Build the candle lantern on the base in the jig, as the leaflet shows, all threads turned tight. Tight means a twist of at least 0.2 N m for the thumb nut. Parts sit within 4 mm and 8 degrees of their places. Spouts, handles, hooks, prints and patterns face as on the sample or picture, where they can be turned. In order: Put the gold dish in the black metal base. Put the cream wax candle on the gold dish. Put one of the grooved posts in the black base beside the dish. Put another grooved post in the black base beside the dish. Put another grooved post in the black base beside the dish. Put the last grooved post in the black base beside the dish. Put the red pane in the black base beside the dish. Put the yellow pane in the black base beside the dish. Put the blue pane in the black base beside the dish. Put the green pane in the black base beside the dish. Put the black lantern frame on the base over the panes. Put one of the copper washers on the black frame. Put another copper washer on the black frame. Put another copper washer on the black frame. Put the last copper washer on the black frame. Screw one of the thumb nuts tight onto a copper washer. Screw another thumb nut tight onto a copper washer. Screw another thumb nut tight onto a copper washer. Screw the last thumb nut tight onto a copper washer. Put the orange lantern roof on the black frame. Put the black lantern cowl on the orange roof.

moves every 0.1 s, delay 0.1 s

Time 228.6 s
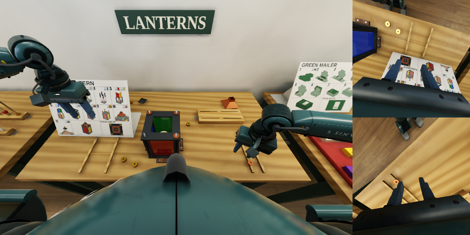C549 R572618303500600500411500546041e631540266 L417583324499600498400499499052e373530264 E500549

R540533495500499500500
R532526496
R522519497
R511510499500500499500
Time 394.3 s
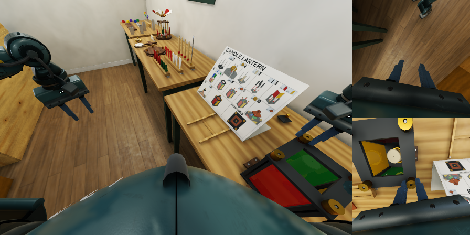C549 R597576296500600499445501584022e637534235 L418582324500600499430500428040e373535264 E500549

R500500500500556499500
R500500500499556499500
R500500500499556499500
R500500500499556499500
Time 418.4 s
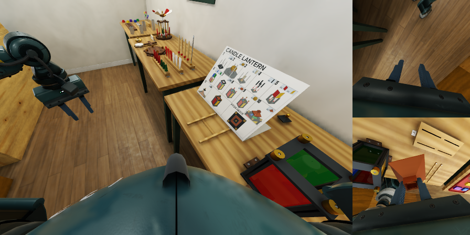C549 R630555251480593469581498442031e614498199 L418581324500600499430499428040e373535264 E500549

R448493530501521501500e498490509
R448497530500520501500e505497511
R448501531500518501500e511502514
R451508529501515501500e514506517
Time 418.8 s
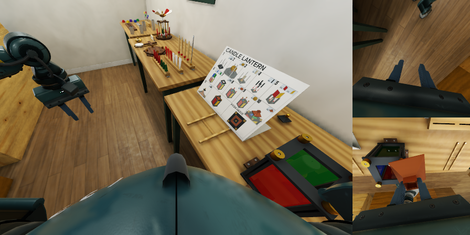C549 R608552264472593477560498420031e615495203 L418581324500600499430500428040e373535264 E500549

R456514526501513501500e516509520
R469518519501510501500e513507516
R483519511501507501500
R493512505
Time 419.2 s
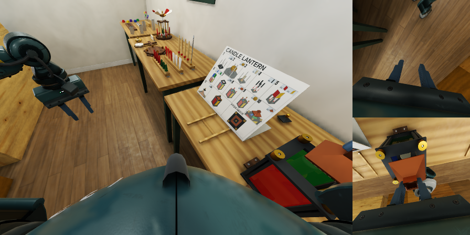C549 R590557275469593483544499410031e620498211 L418581324500600499430499428040e373535264 E500549

hold
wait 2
R500500500
hold
R500502500
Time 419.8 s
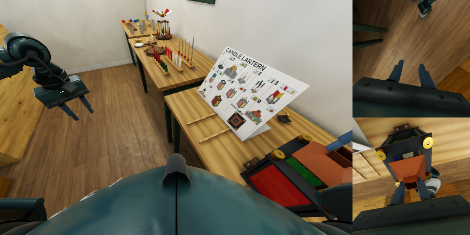C549 R588561276467593485541500409031e621498212 L418581324500600499430500428040e373535264 E500549

R500504501
R500505500
R500505500
R501505500
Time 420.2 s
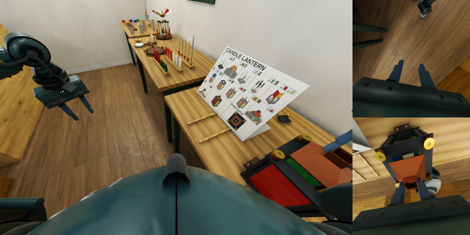C549 R588562276467593485541500409031e621498212 L418581324500600499430500428040e373535264 E500549

R501505500
R501505500
R500505500
R500504500
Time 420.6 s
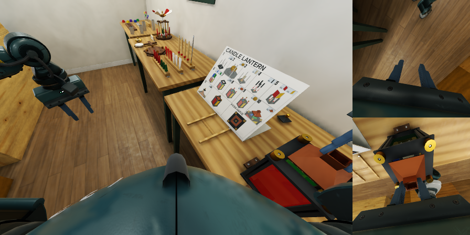C549 R589565276467593485541500409031e622499213 L418581324500600499430500428040e373535264 E500549

R500504500
R500504500
R500504500
R500504500
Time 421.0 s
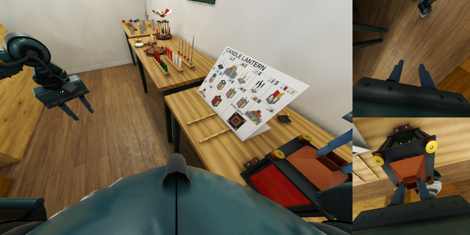C549 R589567276467593485542499409031e622499213 L418581324500600499430500428040e373535264 E500549

R500504500
R500502500
R500500500
hold
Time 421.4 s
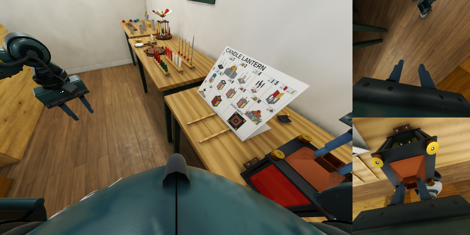C549 R589568276467593485542500409031e622499213 L418581324500600499430500428040e373535264 E500549

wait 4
R500500500500500500517
hold
hold
hold
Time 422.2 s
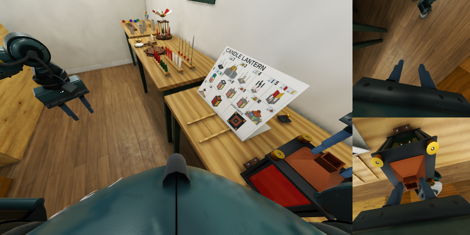C549 R589568276467593485542500409048e622499213 L418581324500600499430500428040e373535264 E500549

hold
hold
R500494500500500500488
R500487500
R502481501501498499500
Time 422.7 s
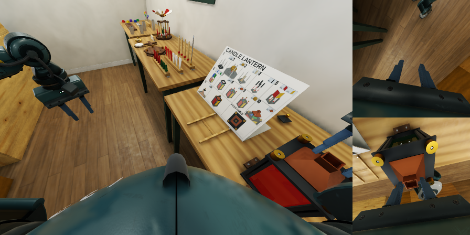C549 R589567276467593485542500409040e622499213 L418581324500600499430500428040e373535264 E500549

R506479502501496499500
R518488506502491497500
R531502511503485495500
R541516515505478492500
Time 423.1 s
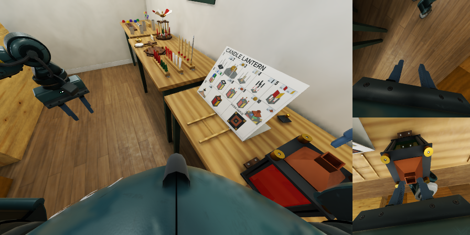C548 R593560278471594484548500412036e622499213 L418581324500600499430500428040e373535264 E500549

R548526519508471490500
R549527523511467490500
R548525527513464491500
R546520533514463492500
